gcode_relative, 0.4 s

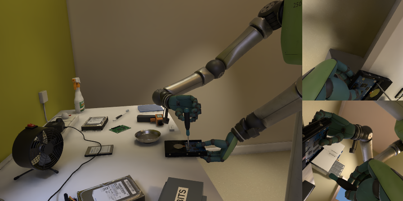R 582 -15 138, 37 92 -9, -93 37 2, 13, tips 14 30 126, 21 58 124, 4 58 124, -12 66 122, -27 70 109. L 527 -25 4, 84 -54 -6, -5 -18 98, 10, tips 16 -31 126, 22 -58 124, 5 -55 121, -13 -52 121, -28 -62 109. Camera 878 607 373, -25 -94 -24, -96 27 -4

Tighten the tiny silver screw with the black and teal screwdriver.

T1 G91 G1 X0.7 Y-0.8 Z-0.7 A0.4 B0.3 C3.5 S0.0
T2 G91 G1 X0.0 Y0.0 Z0.0 A0.0 B0.0 C0.0 S0.0
T2 M100 (ring) 1.8 -2.7 -1.7
